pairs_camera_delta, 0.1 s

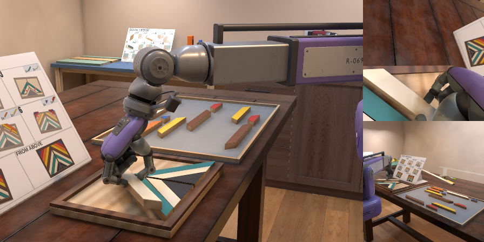R -91 122 847, 25 90 36, -87 38 -32, 3, tips 18 30 105, 18 64 105, 7 32 70, -8 28 64, -17 31 57. Base. Camera 392, 1 -96 -27

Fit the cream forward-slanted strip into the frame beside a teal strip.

position x=+0 y=+2 z=+1 rotation rx=+0.2 ry=-0.1 rz=+0.4 grip=-3 thumb thumb_x=+0 thumb_y=+8 thumb_z=-6 index index_x=+1 index_y=-9 index_z=-4 middle middle_x=+0 middle_y=+0 middle_z=+1 ring ring_x=+0 ring_y=+0 ring_z=-1 little little_x=+1 little_y=+0 little_z=+2 | base forward=+0 left=+0 turn_left=+0.0
